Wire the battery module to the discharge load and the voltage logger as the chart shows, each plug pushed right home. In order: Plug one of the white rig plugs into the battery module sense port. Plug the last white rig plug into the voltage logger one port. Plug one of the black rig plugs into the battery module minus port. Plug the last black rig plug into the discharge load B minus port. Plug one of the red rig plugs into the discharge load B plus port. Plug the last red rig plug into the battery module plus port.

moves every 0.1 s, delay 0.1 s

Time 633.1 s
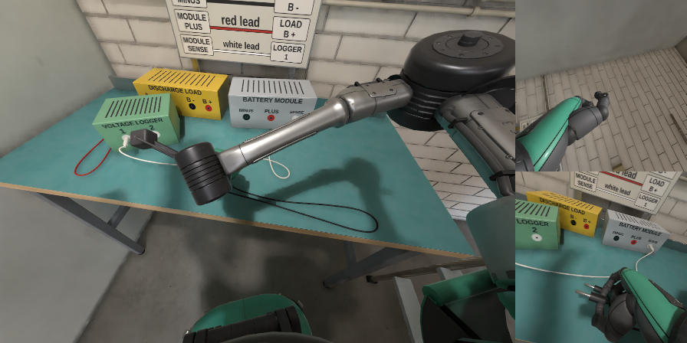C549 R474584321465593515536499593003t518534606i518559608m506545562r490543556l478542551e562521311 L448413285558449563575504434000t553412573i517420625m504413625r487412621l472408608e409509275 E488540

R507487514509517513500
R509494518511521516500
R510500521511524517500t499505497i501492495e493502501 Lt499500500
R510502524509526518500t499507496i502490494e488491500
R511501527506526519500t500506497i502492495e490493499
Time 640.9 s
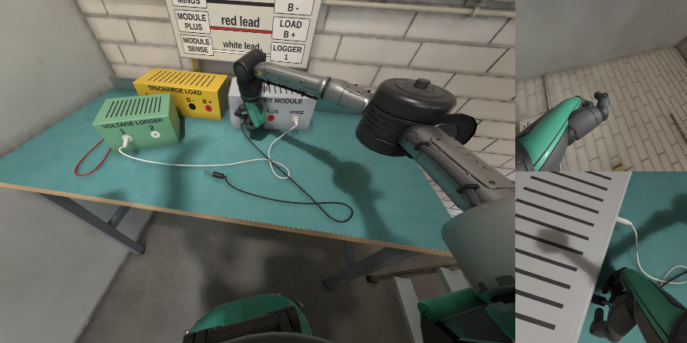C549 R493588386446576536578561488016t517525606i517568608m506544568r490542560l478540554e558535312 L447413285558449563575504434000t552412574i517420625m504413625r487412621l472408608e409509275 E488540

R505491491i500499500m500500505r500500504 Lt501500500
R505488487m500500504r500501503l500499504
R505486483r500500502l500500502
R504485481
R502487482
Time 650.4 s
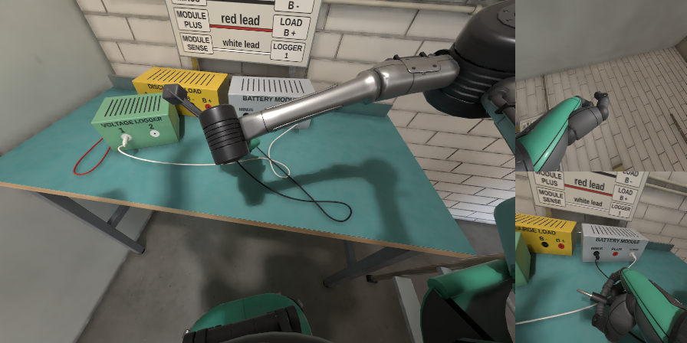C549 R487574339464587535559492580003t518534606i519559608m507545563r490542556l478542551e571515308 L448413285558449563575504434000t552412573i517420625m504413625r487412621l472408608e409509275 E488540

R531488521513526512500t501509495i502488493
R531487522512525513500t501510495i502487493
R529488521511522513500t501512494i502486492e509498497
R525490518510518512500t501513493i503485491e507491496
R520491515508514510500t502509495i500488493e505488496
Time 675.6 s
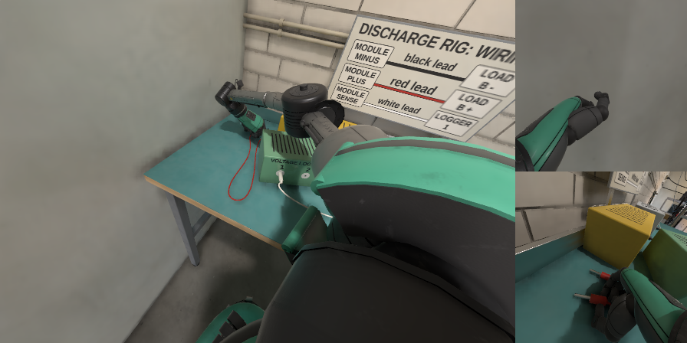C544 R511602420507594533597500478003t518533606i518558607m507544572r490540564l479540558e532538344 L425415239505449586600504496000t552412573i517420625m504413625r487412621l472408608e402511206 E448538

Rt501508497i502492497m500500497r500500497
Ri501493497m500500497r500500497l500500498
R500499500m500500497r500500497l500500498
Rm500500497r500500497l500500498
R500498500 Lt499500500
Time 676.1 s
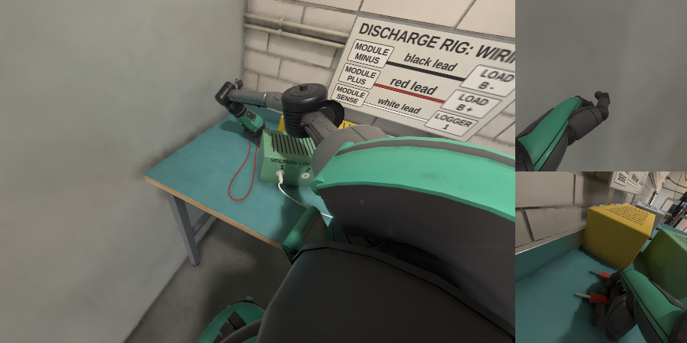C544 R511602420507594533597500478003t518533606i518559608m507544568r490540560l479540554e532538344 L425415239505449586600504496000t553412573i517420625m504413625r487412621l472408608e402511206 E448538

R500497500t500507496m500500497r500501497l500501498
R500494500
R500492500m500500497r500501498l500501498
R500487500 Lt499500500
R500484499m500501498r500501499l500501499
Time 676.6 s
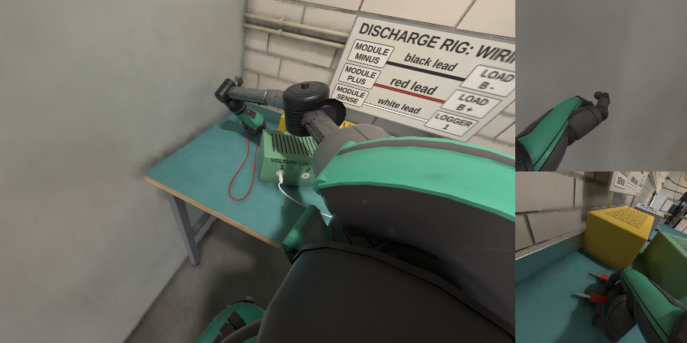C544 R511598420507594533597500478003t518533606i518559608m507544564r490541557l478541552e533536345 L425415239505449586600504496000t552412573i517420625m504413625r487412621l472408608e402511206 E448538

R500482500
R501484500 Lt499500499
R501490500r499501499
hold
Lt501500501
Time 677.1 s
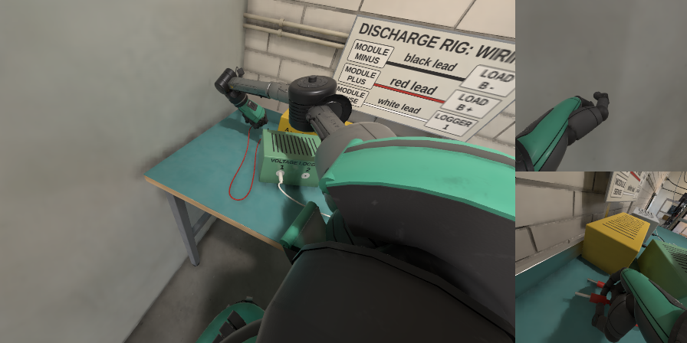C544 R511592420507594533597501478003t518533606i518559608m507545563r490542556l478542551e535534345 L425415239505449586600504496000t551412572i517420625m504413625r487412621l472408608e402511206 E448538

Lt502500501
R500500499
R502500494498502500500
R505500488495505501500
R509501481492509502500
R512502476490512503500
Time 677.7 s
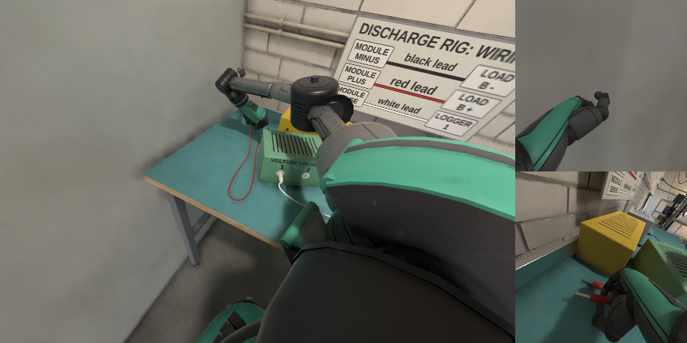C544 R513592416508596528596500473003t518533606i518559608m507545563r489542556l478542551e536534345 L425415239505449586600504496000t552412573i517420625m504413625r487412621l472408608e402511206 E448538

R515502475490512503500i502491495
R517503478491510503500t501509495i502489494
R519504484494508503500t501511494i503488493e519497499
R519504490496505502500t501513493i503486492
R515505494497503501500t501512494i502487493r500501499l500500499
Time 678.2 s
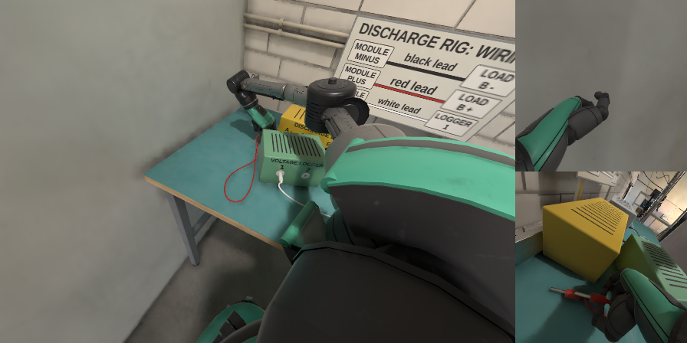C544 R522594405506599512590500456003t518534606i521558608m507545563r489542556l478542551e546533344 L425415239505449586600504496000t553412573i517420625m504413625r487412621l472408608e402511206 E448538

R509507497498502500500t501510495i499489494 Lt499500500
R504509499t501506497i501492496m500500499
R501509500
R500507500
R499506500 Lt499500499
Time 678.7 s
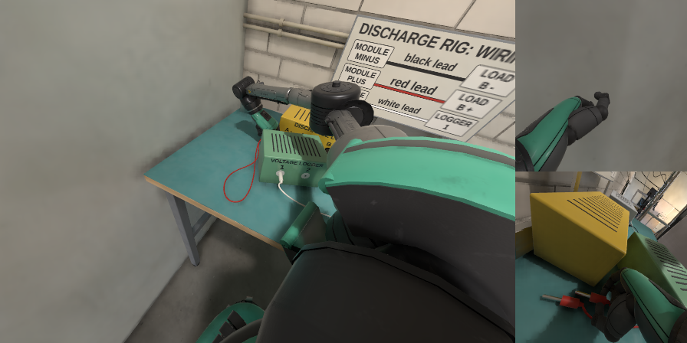C544 R525598404506599511589499454003t519533606i519559608m507545562r490543555l478542550e547535344 L425415239505449586600504496000t552413573i517420625m504413625r487412621l472408608e402511206 E448538

R498503500
R496501501
R494499502500499500500
R492499503500498500500 Lt501500501
R492499503500497500500
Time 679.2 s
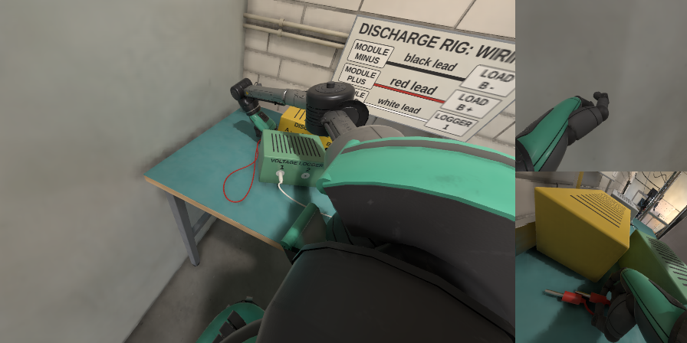C544 R522599405506599510589499455003t519533606i519559608m507545562r490543555l478542550e544535344 L425415239505449586600504496000t551412572i517420625m504413625r487412621l472408608e402511206 E448538

R492500503 Lt502500501
R492500503501498500500
R492499503501498500500
R493499502500498500500
R494499502500498500500
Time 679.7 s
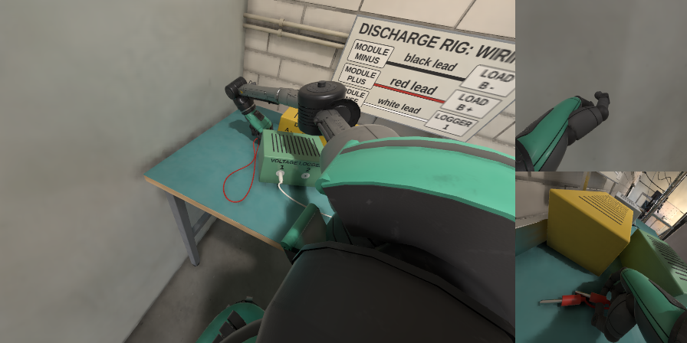C544 R518599406506599511591499459003t519533606i519559608m507545562r490543555l478542550e540536345 L425415239505449586600504496000t553413573i517420625m504413625r487412621l472408608e402511206 E448538

R496495501
R498491500500499500500
R499485499
R499481499 Lt499500500
R500483498
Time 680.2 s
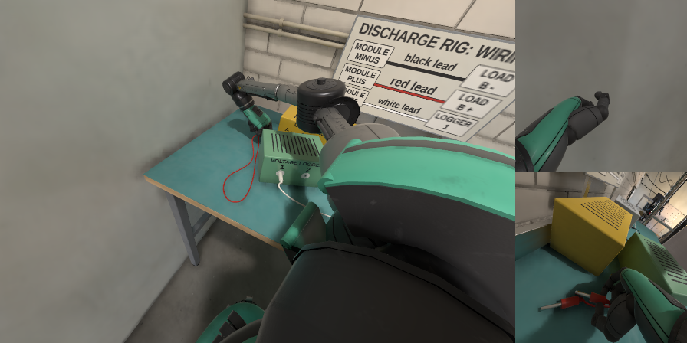C544 R516593406505599511592499460003t519533606i519559608m507545562r490543555l478542550e540533345 L425415239505449586600504496000t553413573i517420625m504413625r487412621l472408608e402511206 E448538

R500488498
hold
hold
Lt499500499
hold
R500498500
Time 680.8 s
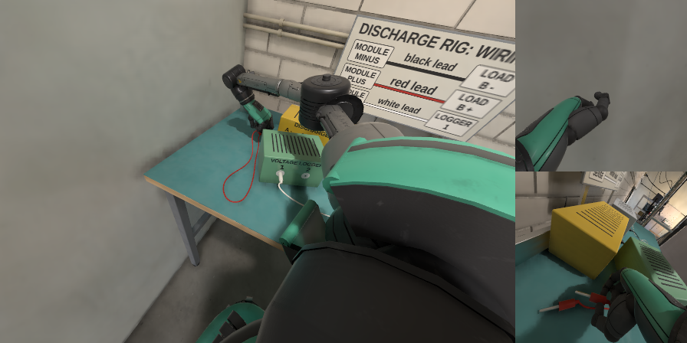C544 R516591406505599511592499460003t519533606i519559608m507545562r490543555l478542550e541532345 L425415239505449586600504496000t551413573i517420625m504413625r487412621l472408608e402511206 E448538

R500494500 Lt499500499
R500489500
R500480499e503486498 Lt501500501
R499472498502499500500t499506497m500500501e505479498
R495467495505496501500e512476497
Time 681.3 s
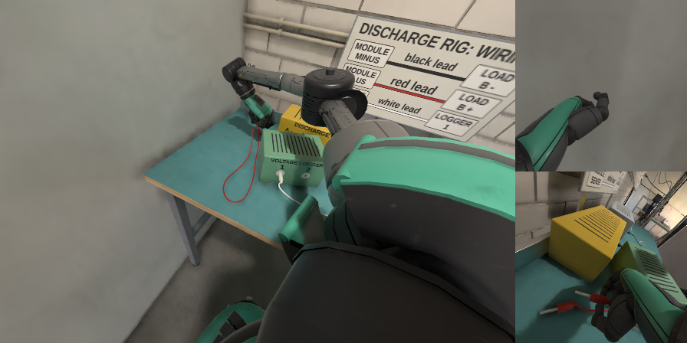C544 R516582406505599513592500461003t519533606i519559608m507545562r490543555l478542550e542527344 L425414239505449586600504496000t551413573i517420625m504413625r487412621l472408608e402511206 E448538

R491466491509492501500e520478496 Lt501500500
R485469485514488502500t499507496i501491495e527485494 Lt501500500
R480474481518485503500e531492493
R475479476522483504500t500509495i502489494
R470481472525482505500t501511494i503488493
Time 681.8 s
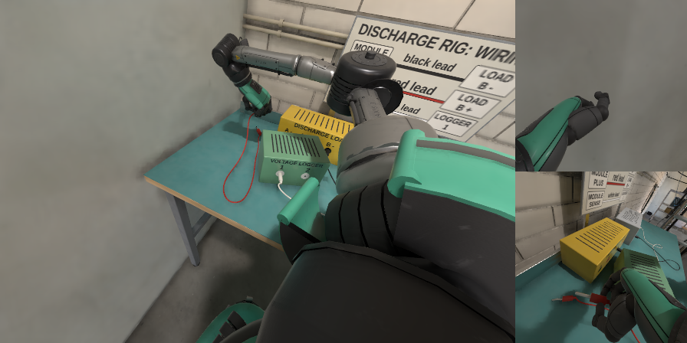C544 R507567399495591541598512486003t517534606i518559608m507545563r490543555l478542550e556520341 L425415239505449586600504496000t553413573i517420625m504413625r487412621l472408608e402511206 E448538

R467481470525483507500t501513493i503486492
R468482471523485508500t501514493i502485491
R472484474519488508500t502516492i500484490
R477487479515491508500 Lt499500500
R484491486510494506500t502514492i501485491
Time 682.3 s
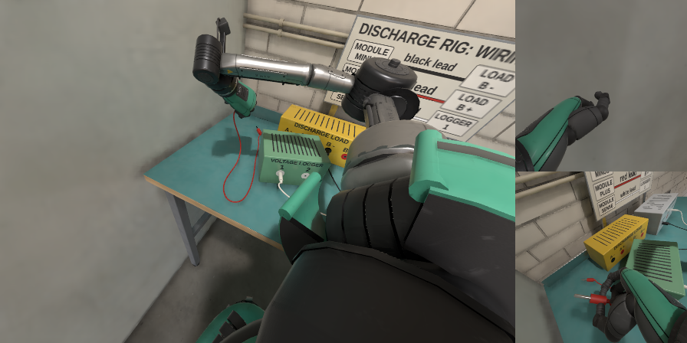C544 R490557386471565570595524518002t517534606i520558607m507545563r490543555l478542550e562522340 L425415239505449586600504496000t553413573i517420625m504413625r487412621l472408608e402511206 E448538

R490495492505496504500t502509495i501490494m500500499
R495498496502498502500t501506497i500493496
Rt502506497 Lt499500499
Ri501492496
hold
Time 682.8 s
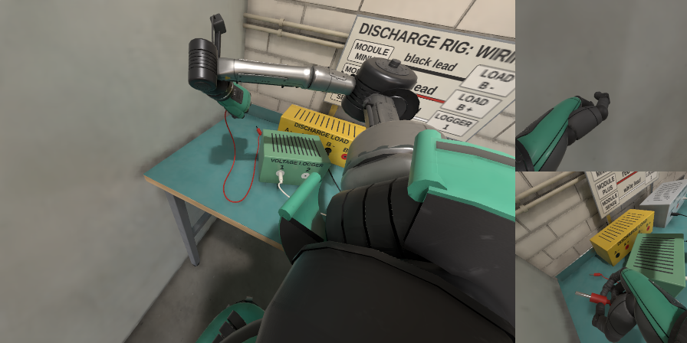C544 R487555384466561572594527522003t518534606i518559608m507545562r490543555l478542550e562522340 L425415239505449586600504496000t551413573i517420625m504413625r487412621l472408608e402511206 E448538

Lt499500499
R501499500 Lt499500500
Lt501500501 B499499495
B496496484
B492492471
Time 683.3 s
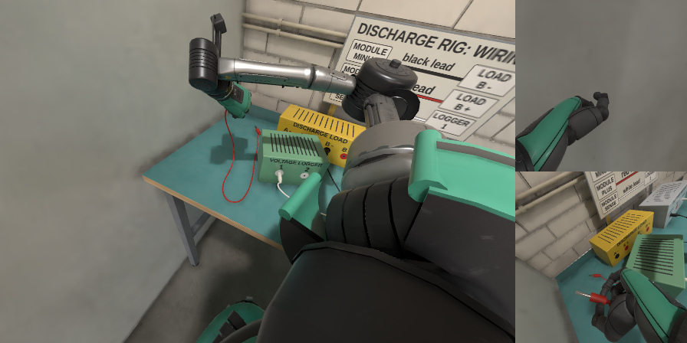C544 R488555384466561572594526522003t518534606i519559608m507545562r490543555l478542550e563522340 L425415238505449586600503496000t551413573i517420625m504413625r487412621l472408608e403511206 E448538

B488489459
Lt501500500 B485487448
B483484438
B481483431
B480482427
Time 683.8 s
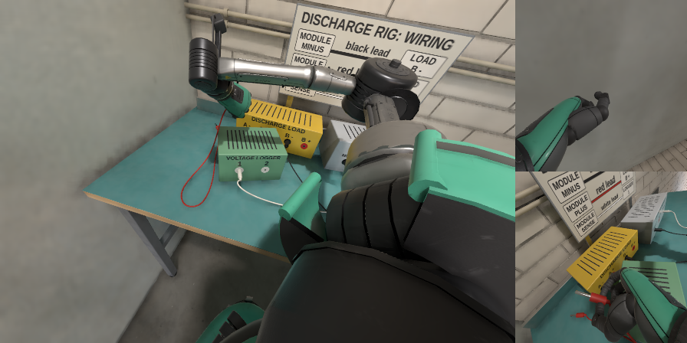C544 R488555384466561572594527522003t518534606i519559608m507545562r490543555l478542550e557522341 L425415239505449586600504496000t552413573i517420625m504413625r487412621l472408608e401511203 E448538

B479481425
B479481425
B480482428
Lt499500500 B482484434
B484485442
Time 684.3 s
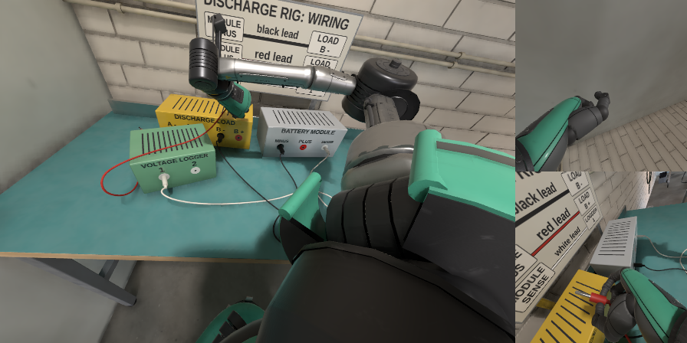C544 R488555384466561572594527522003t518534606i519559608m507545562r490543555l478542550e562522339 L425414239505449586600504496000t553413573i517420625m504413625r487412621l472408608e401511206 E448538

B486488452
B490491463
B494494476
Lt499500499 B497497489
hold
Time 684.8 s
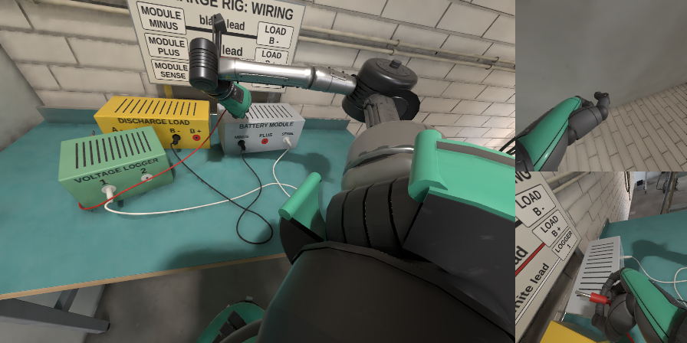C544 R488555384466561572594527522003t518534606i519559608m507545562r490543555l478542550e562522339 L425414239505449586600504496000t552413573i517420625m504413625r487412621l472408608e401511206 E448538

Lt499500499
hold
Lt501500501
hold
R500500500
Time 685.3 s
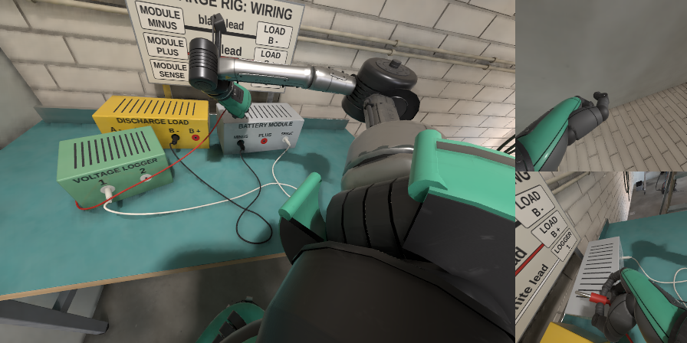C544 R488555384466561572594527522003t518534606i519559608m507545562r490543555l478542550e562522340 L425414239505449586600504496000t551413573i517420625m504413625r487412621l472408608e402511206 E448538

hold
Lt501499500
hold
hold
R498500497499500501500
R494502493
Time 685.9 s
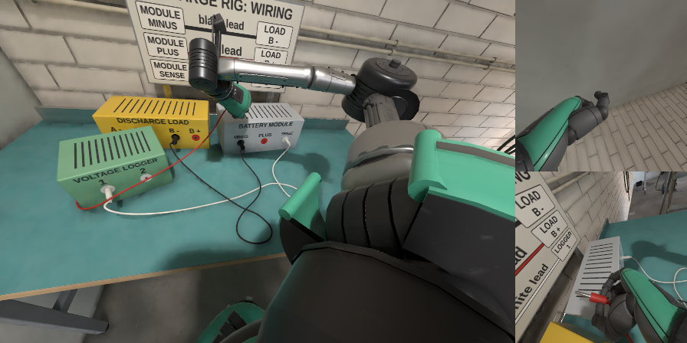C544 R487555383466561571594527522003t518534606i519559608m507545562r490543555l478542550e562522340 L425415239505449586600504496000t553412573i517420625m504413625r487412621l472408608e402511206 E448538

R487504487496499502500
R482506481494499504500
R476510475491498505500i501491495m500500501
R473514472487497504500t500506497i501492496 Lt499500500
R473519472485497503500t500508496i501490495
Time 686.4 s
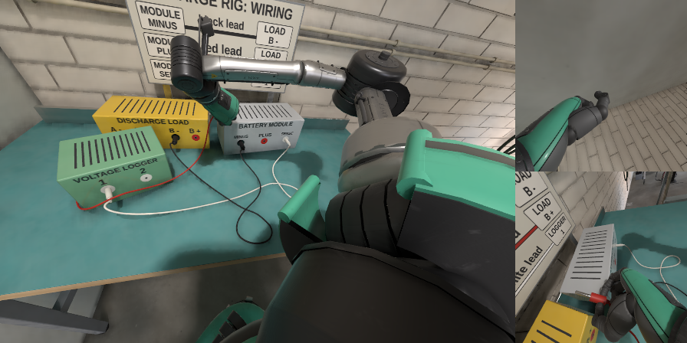C544 R476560372460568562591536520003t518534606i518559608m507545562r490543555l478542550e554519341 L425415239505449586600504496000t553412573i517420625m504413625r487412621l472408608e402511206 E448538

R475523474484496503500t500510495i502488494
R477527477484494503500t501512494i503487493e486500502 Lt499501500
R480529480484493503500t501513493i503486492e489500501
R483530483485493502500t502515492i503484490e492506503 Lt499501499
R485531486487493502500t502516491e494509503
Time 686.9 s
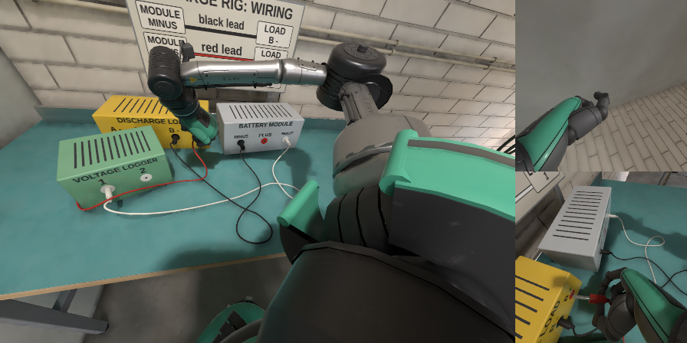C544 R464575359451580536587546517003t517534606i519558608m507545563r490543555l478542550e546520343 L425414239505449586600504496000t551412573i517420625m504413625r487412621l472408608e402511206 E448538

R489529491490494503500e496506502 Lt501500500
R493527495493496502500e498507501
R496520501
R498514505
R499509506t502514493i503485491
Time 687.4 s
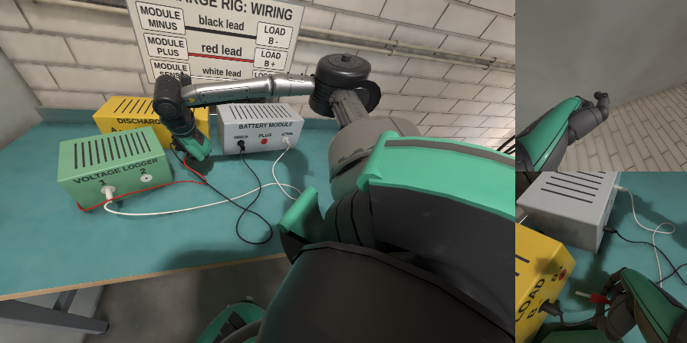C544 R459589357447581525585550517002t518534606i518558607m507545563r490543555l478542550e544524344 L425415239505449586600504496000t552413573i517420625m504413625r487412621l472408608e402511206 E448538

R499503505t501510495i502489494m500500499
R500500504t501506497i501492496
R500499502
hold
hold
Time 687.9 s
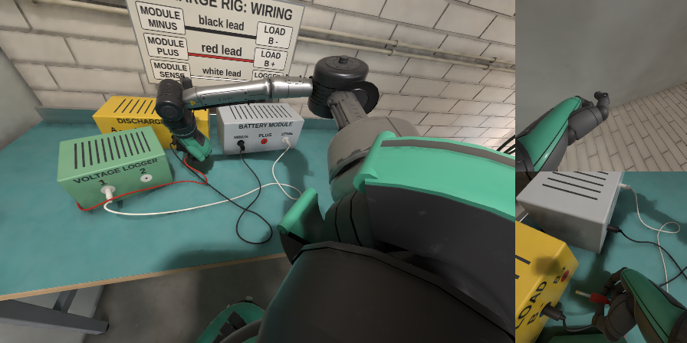C544 R459589359447581525585550517003t518534606i518559608m507545562r490543555l478542550e543524344 L425415239505449586600504496000t552413573i517420625m504413625r487412621l472408608e402511206 E448538

R501500502499501500500
R501501505498503500500
R502501509497505500500
R503501511497506500500
R503502511497506499500 Lt499500500
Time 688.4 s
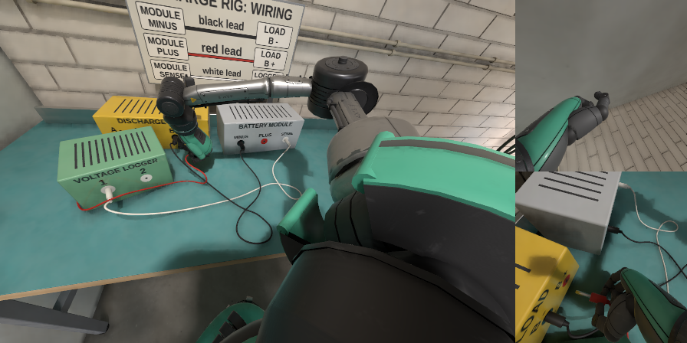C544 R460590362449582525586550510003t518534606i518559608m507545562r490543555l478542550e543524344 L425415239505449586600504496000t552413573i517420625m504413625r487412621l472408608e402511206 E448538

R502502511497506499500
R500501510498504500500
R500500508
R499499507 Lt499500499
R499499507
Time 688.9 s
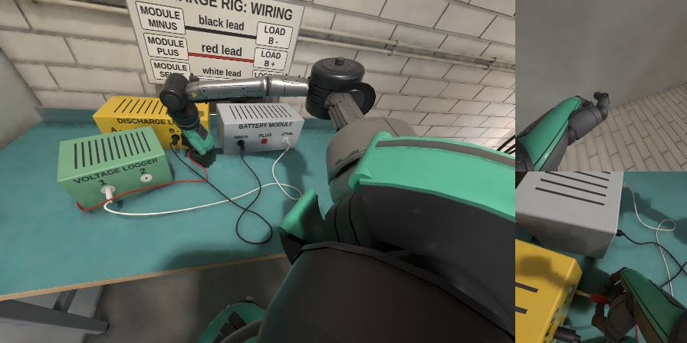C544 R460591367451583525587550503003t518534606i518559608m507545562r490543555l478542550e542525344 L425415239505449586600504496000t551412573i517420625m504413625r487412621l472408608e402511206 E448538

R499499506 Lt501500500
R499500505 Lt502500501
R499500504
hold
R500499501500501500500
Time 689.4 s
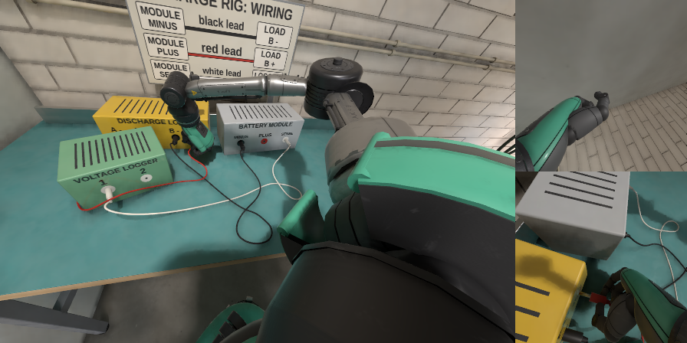C544 R460591370451583525587550503003t518534606i518559608m507545562r490543555l478542550e541525344 L425415239505449586600504496000t552413573i517420625m504413625r487412621l472408608e402511206 E448538

hold
hold
hold
R500500502
R500500503
R499500505
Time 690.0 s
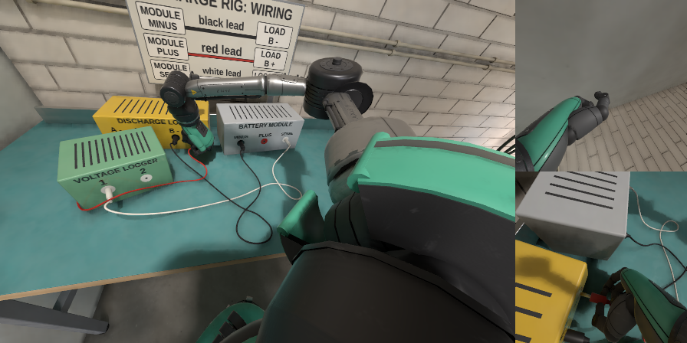C544 R460591371451584525587550503003t518534606i518559608m507545562r490543555l478542550e541525344 L425415239505449586600504496000t552412573i517420625m504413625r487412621l472408608e402511206 E448538

R499500507
R498500508499502499500t501508496i502490494m500500501 Lt499500500
R498499508498504499500t501510495i502488493
R498499508498504500500t502511494i503487492
R498499510498503500500t502513494i503485491
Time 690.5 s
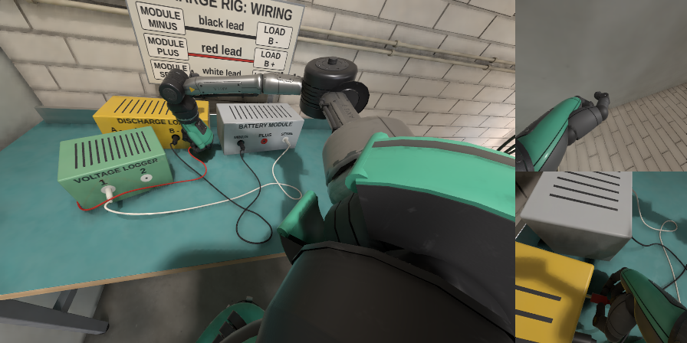C544 R459591373453585525587549498003t516534605i518559608m507545563r490543555l478542550e539525345 L425415239505449586600504497000t552413573i517420625m504413625r487412621l472408608e402511206 E448538

R498499511499502500500t503514493i503484490 Lt499500499
R498499512t505515493i504483489
R498500512
R498499511 Lt501500501
R498499510
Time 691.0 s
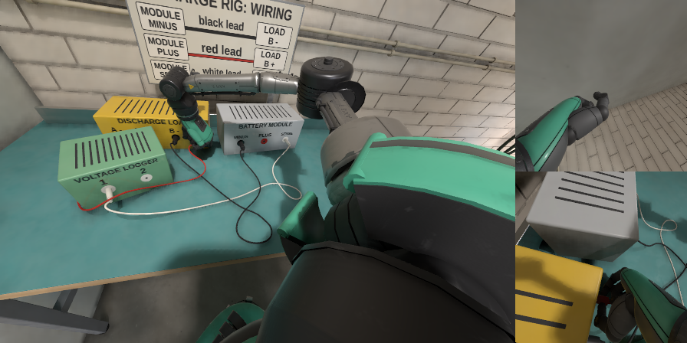C544 R458591377453585525587549496002t515535605i518559607m507545563r490543555l478542550e537525345 L425415239505449586600504497000t551412572i517420625m504413625r487412621l472408608e402511206 E448538

hold
R499499509t505514492i504483490 Lt501500500
Lt501500500
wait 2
R501500502502497501500
R502500497503494501500
